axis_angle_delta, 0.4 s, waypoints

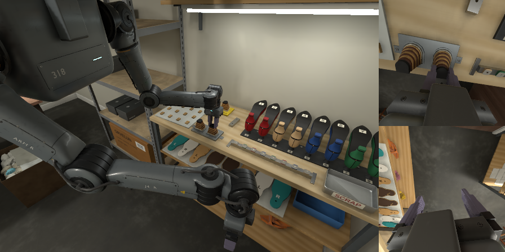R 584 -90 116, 0 0 -100, 0 -100 0, 94. L 372 464 82, 0 0 -100, 96 -28 0, 28. Base. Camera 577 -374 699, -32 75 -59, 93 36 -4

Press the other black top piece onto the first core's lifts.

right position: 0.0 0.0 0.0
left position: -0.1 0.0 -0.1; rotation: 0.55 -0.83 0.14 0.1; gripper: 6.8
base: 0.0 0.0 0.0
